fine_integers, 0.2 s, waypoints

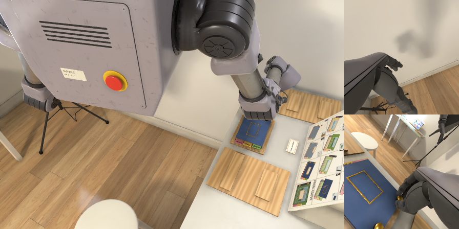R 434 -336 785, 0 0 -100, -7 100 0, 9, tips 14 32 124, 21 56 125, 5 56 125, -12 43 56, -28 40 51. L 488 386 893, 0 0 -100, -100 0 0, 96, tips 15 12 123, 26 -105 124, 5 -106 125, -16 -106 122, -40 -102 103. Base. Camera -405 -270 1619, 65 23 -73, 29 -96 -5
43366,-33642,78479,1073,-31379,-10,864,1417,3242,12417,2123,5612,12504,500,5602,12496,-1175,4268,5617,-2772,4007,5131,48774,38610,89305,-22211,22204,-45,9600,1503,1199,12308,2592,-10547,12442,500,-10623,12529,-1612,-10635,12168,-3973,-10205,10317,0,0,0

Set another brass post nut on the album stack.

43328,-33611,78389,-4925,-31015,-21,0,1617,4589,12021,2125,5133,12321,500,4852,12149,-1155,4277,5618,-2740,3969,5154,48704,38589,89274,-22220,22207,-39,9600,1500,1195,12310,2592,-10540,12445,500,-10616,12531,-1612,-10634,12168,-3972,-10201,10319,-15,6,2
